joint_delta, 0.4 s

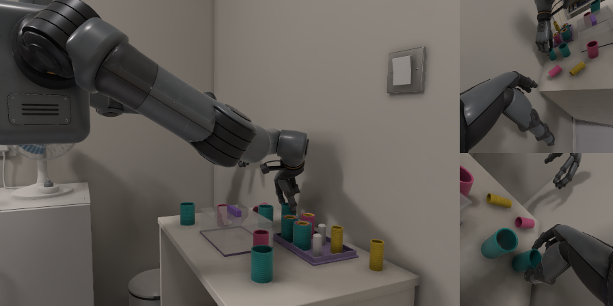R joints 50 30 -53 74 64 -46 -33, 686 -38 59, 25 -4 -97, 34 94 4, 29, tips 17 13 124, 26 74 125, 6 44 75, -13 40 67. L joints 49 59 -42 77 98 -64 -43, 659 283 150, -1 1 -100, -50 87 1, 96, tips 17 13 122, 29 -106 123, 6 -107 125, -18 -107 121. Torso joints 670. Camera 26 -845 319, 49 87 -10, 87 -49 1

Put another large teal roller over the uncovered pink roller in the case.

R503506504511500491507482t499505500i499491500m500500500r500500500
